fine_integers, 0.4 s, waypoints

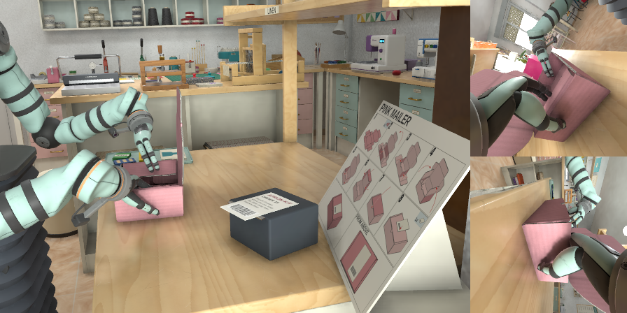R 443 -108 804, 65 17 -74, 2 97 24, 6, tips 15 32 104, 17 49 104, 4 51 105. L 443 87 837, 31 -26 -92, 1 96 -27, 50, tips 13 -8 105, 18 -71 105, 4 -71 105. Base. Camera 458 -1001 1142, 17 95 -26, 98 -18 -3
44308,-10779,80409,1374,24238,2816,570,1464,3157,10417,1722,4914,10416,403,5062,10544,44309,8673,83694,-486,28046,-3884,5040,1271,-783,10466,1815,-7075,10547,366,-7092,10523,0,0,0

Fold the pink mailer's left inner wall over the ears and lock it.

44337,-10779,80201,1338,24074,2800,0,1536,4442,9969,1722,4514,10317,403,4163,10044,44651,8616,82332,-189,28120,-2874,4688,1275,-803,10468,1815,-7171,10568,366,-6592,10523,4,-6,-4
